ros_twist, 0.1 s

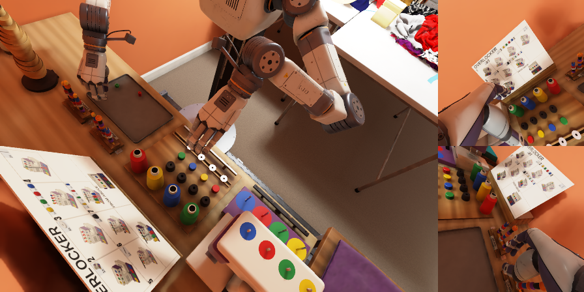R 560 -105 904, 0 0 -100, 77 64 0, 21, tips 15 29 125, 23 64 125, 7 65 126, -10 40 66, -21 39 59. L 501 290 1073, 0 0 -100, -100 0 0, 96, tips 15 12 123, 21 -106 124, 4 -106 125, -13 -107 122, -28 -104 102. Base. Camera 790 448 1550, -50 -19 -85, -65 73 22

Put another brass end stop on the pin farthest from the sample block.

right_twist: {linear: {x: -0.047, y: -0.224, z: -0.093}, angular: {x: 0.00, y: 0.00, z: 0.00}}
right_gripper: {position: 0.021}
right_thumb: {thumb_x: 0.000, thumb_y: 0.000, thumb_z: 0.000}
right_index: {index_x: 0.000, index_y: 0.000, index_z: 0.000}
right_middle: {middle_x: 0.000, middle_y: 0.000, middle_z: 0.000}
right_ring: {ring_x: 0.000, ring_y: 0.000, ring_z: 0.000}
right_little: {little_x: 0.000, little_y: 0.000, little_z: 0.000}
left_twist: {linear: {x: 0.000, y: 0.000, z: 0.000}, angular: {x: 0.00, y: 0.00, z: 0.00}}
left_gripper: {position: 0.096}
left_thumb: {thumb_x: 0.000, thumb_y: 0.000, thumb_z: 0.000}
left_index: {index_x: 0.000, index_y: 0.000, index_z: 0.000}
left_middle: {middle_x: 0.000, middle_y: 0.000, middle_z: 0.000}
left_ring: {ring_x: 0.000, ring_y: 0.000, ring_z: 0.000}
left_little: {little_x: 0.000, little_y: 0.000, little_z: 0.000}
cmd_vel: {linear: {x: 0.000, y: 0.000}, angular: {z: 0.00}}
